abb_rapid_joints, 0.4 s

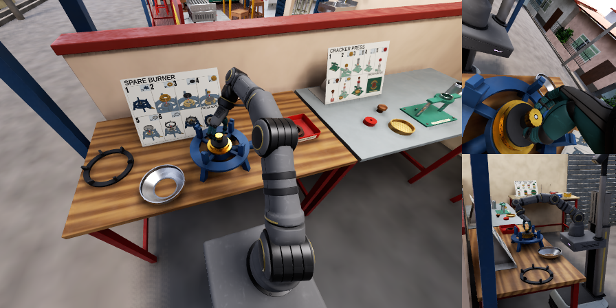R joints 13 47 16 54 21 99 -119, 518 47 961, 0 1 -100, -49 87 1, 37, tips 13 14 104, 18 64 105, 3 64 106. Torso joints 489. Base. Camera 14 138 1457, 62 -17 -77, -27 -96 0
MoveAbsJ [12.7,46.7,16.4,53.9,20.7,99.2,-118.7], vmax, fine, tool0;
g_MoveTo 37.3;
Set_thumb [12.8,14.2,104.4];
Set_index [17.7,64.0,105.1];
Set_middle [3.0,64.2,105.7];
Set_torso [489.0];
Set_base [0.0,0.0,0.0];

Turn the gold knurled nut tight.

MoveAbsJ [12.7,46.7,16.3,53.9,20.7,99.2,-118.6], vmax, fine, tool0;
g_MoveTo 26.0;
Set_thumb [12.8,19.2,104.4];
Set_index [17.7,58.9,105.1];
Set_middle [3.0,57.1,105.5];
Set_base [-0.1,0.1,0.0];
